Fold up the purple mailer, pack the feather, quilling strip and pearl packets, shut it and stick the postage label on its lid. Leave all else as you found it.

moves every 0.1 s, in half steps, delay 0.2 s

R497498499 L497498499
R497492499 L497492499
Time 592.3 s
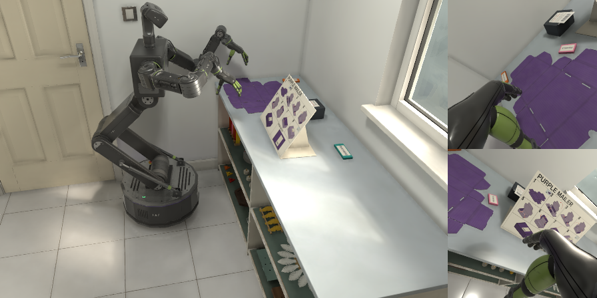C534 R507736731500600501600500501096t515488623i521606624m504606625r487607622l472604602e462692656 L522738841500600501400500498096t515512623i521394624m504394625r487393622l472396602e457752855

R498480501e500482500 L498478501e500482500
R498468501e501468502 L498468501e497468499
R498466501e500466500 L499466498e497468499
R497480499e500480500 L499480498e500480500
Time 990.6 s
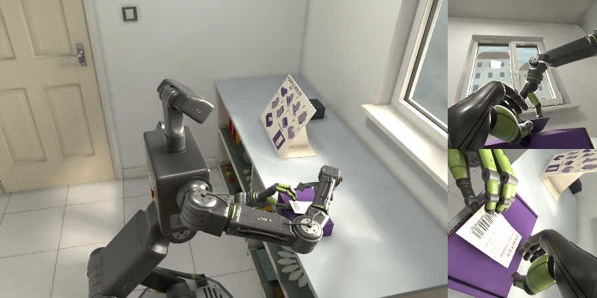C534 R600763535526595483492520598032t515524624i521572625m504570625r488571622l472573609e560715454 L567759540588515454474595481021t516472624i521437625m504436625r488437622l472434609e447777563

Ri501504501 L467472536499502503500t500506500i500495500m500495500r500495500l500495500
L467470536497502504500e468494529
R500510496i500504502 L470472532t499504500
L483484518
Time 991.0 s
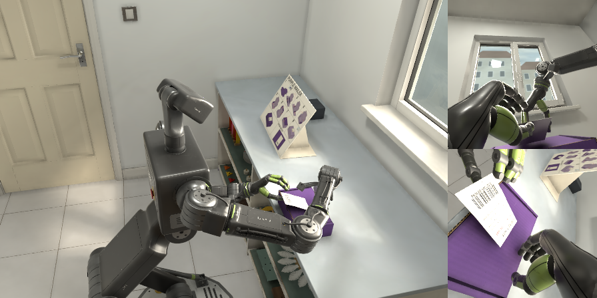C534 R600763535526595483492520598032t515524624i521571625m504570625r488571622l472573609e560715454 L560753547586517453472594481031t517477624i521431625m504431625r488431622l472429609e439777571

Ri500504501 L494494506t499501500
Lt499500500
hold
Ri500503501 Lt499499500
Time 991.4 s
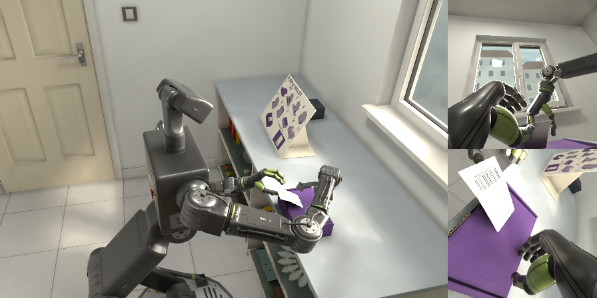C534 R600763535526595483492520598031t515524624i521571626m504570625r488571622l472573609e560715454 L556750551586517452471594481035t516479624i521430625m504430625r488430622l472427609e435776575

hold
L503500501t499498501
L504500500
hold
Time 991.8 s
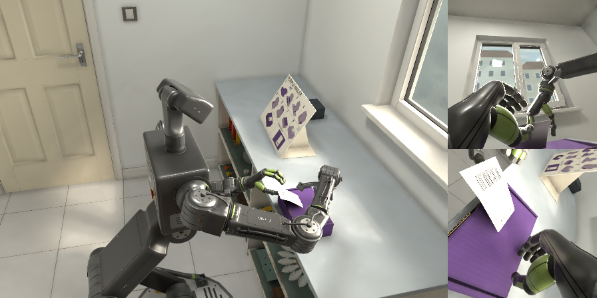C534 R600763535526595483492520598031t515524624i521571626m504570625r488571622l472573609e560715454 L556750551586517452471594481034t515479624i521430625m504430625r488430622l472427609e435776575

Ri501503500 Lt500499500
hold
hold
R499494494497506499500i500502500
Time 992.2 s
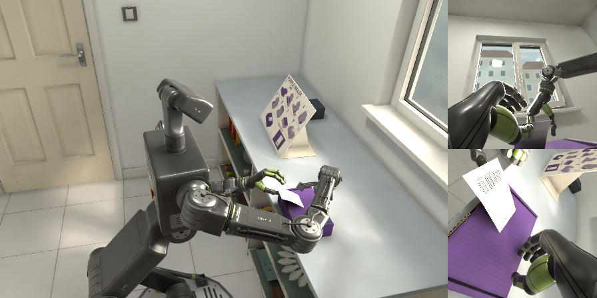C534 R600763535526595483492520598031t515524624i521571626m504570625r488571622l472573609e560715454 L557751551586517452471594481033t515477625i521430625m504430625r488430622l472427609e436776574

R500478491497510499500 L502498499
R501464490i500499500 L511488492500498500500t500500499
R502460487500502500500i500498500e504474491 L523478483
R502460483i500497500 L532480478499496498500
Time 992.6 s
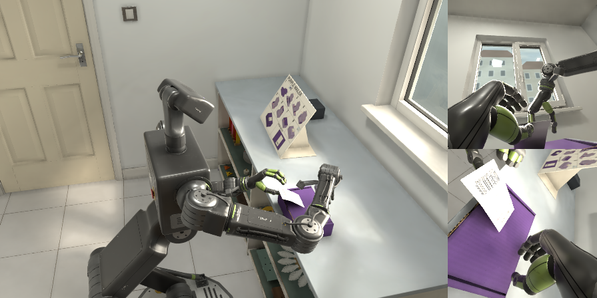C534 R600760534525595481497521598032t515524624i521573626m504570625r488571622l472573609e560714453 L558750551586517453471594481032t515477625i521430625m504430625r488430622l472427609e436776574

R504464482 L535488477
R503478489 L537494476500498500500
L538496473500496500500
L539498475
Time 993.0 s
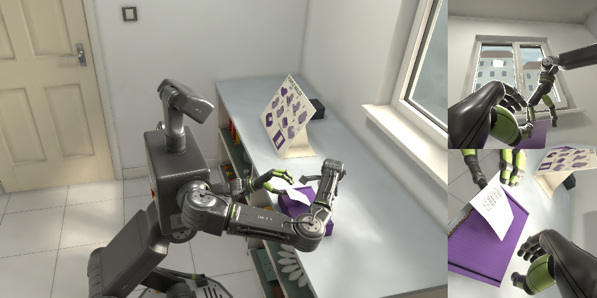C534 R601752530525595481497520598031t515524624i521570626m504570625r488571622l472573609e560709450 L565747546588516454472594480032t515477624i521430625m504430625r488430622l472427609e443777571

L537500476500498500500t501500501
L525506484499498503500
L513514495499498507500
L503516501499500510500
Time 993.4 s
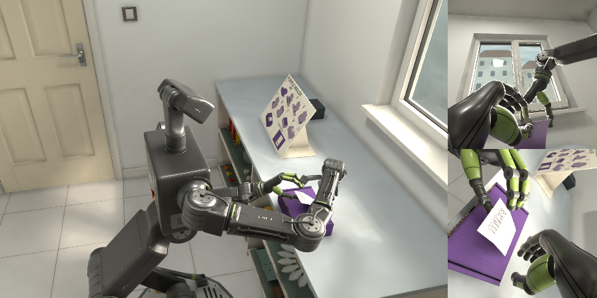C534 R601752530525595481497520598031t515524624i521570626m504570625r488571622l472573609e560709450 L574747541588516456472594479032t515477624i521430625m504430625r488430622l472427609e451777565

L497516499498500513500
L495516498496500514500t500501500
L493514499496500514500
L493512499497500515500
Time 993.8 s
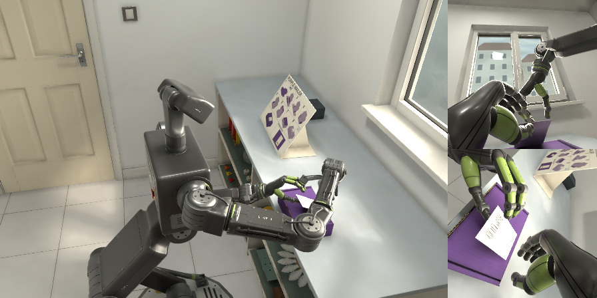C534 R601752530525595481497520598031t515524624i521570626m504570625r488571622l472573609e560709450 L575751540587523456465591477032t516477625i521430625m504430625r488430622l472427609e452777565

L496512500497500515500t499500499
L498510501499500514500
R496500500 L498508501498500513500
R486512503 L500506500496500514500
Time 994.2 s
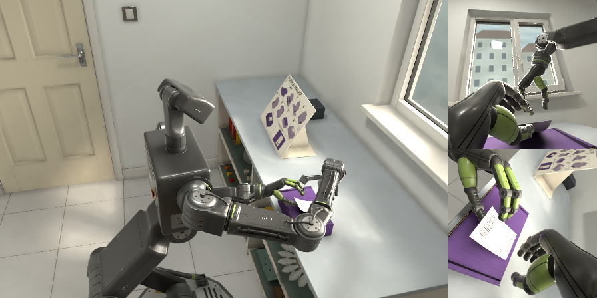C534 R601752530525595481497520598031t515524624i521570626m504570625r488571622l472573609e560709450 L574755540584531456455586475033t515478624i521430625m504430625r488430622l472427609e451777571

R478526505 L500506500497500515500
R473532505 L501506502497500515500e519490551
R476530506 L501508502498500513500
R484516504 L501504502499500507500t500500501
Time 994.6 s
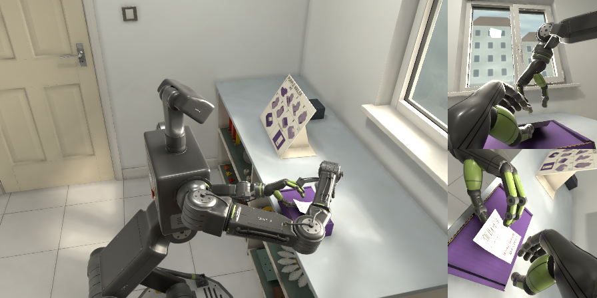C534 R598756531525595481497521598031t515524624i521570626m504570625r488571622l472573609e560711450 L574757540580539455446579473033t515478624i521430625m504430625r488430622l472427609e453776578

hold
R497498499
Lt501499500
hold
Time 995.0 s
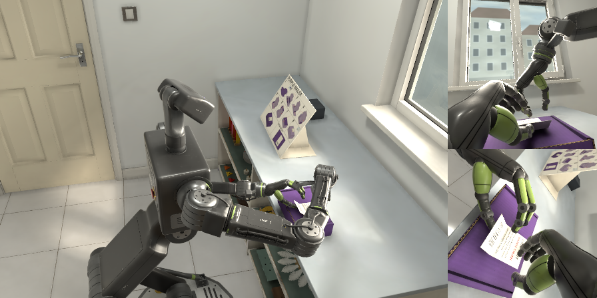C534 R596760532525595481497521598031t515524624i521570626m504570625r488571622l472573609e559713449 L575759540578543455442576472033t515478625i521430625m504430625r488430622l472427609e455775584

hold
L497498499
L496496500
hold
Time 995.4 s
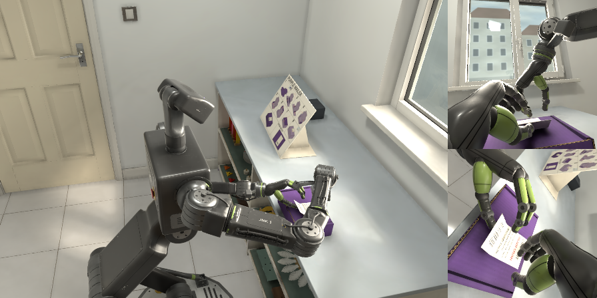C534 R596760532525595481497521598031t515524624i521570626m504570625r488571622l472573609e559713449 L575759540578543455442577472032t515477625i521430625m504430625r488430622l472427609e455775584

hold
hold
L500498500498500505500
L503500501498500513500e525486546
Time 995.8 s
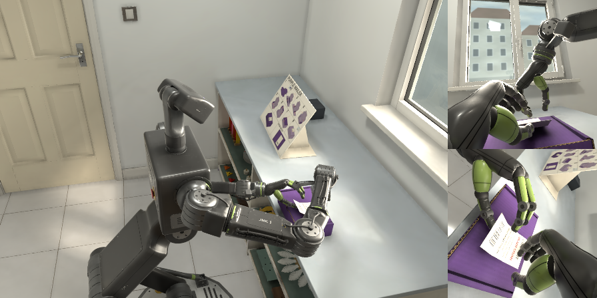C534 R596760532525595481497521598031t515524624i521570626m504570625r488571622l472573609e559713449 L574758540578543455442577472032t515477625i521430625m504430625r488430622l472427609e455775585

L503500501497500515500
L501500502497500515500
R500502500 L501498502497502515500t499501499e528478544
R500508500 L501500502496502514500e530476543
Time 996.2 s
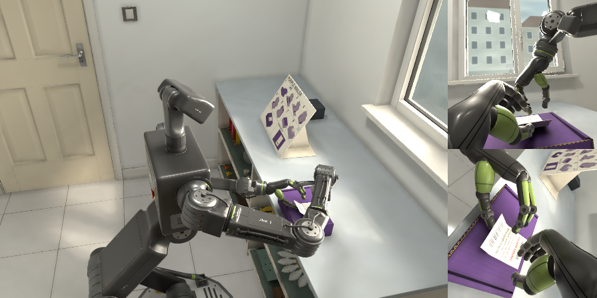C534 R596760532525595481497521598031t515524624i521570626m504570625r488571622l472573609e559713449 L575759540574549454435570470032t516477625i521430625m504430625r488430622l472427609e459773591

R500512500 L501500502498500508500
R500512500 Lt499500500
R499512498
R497512499
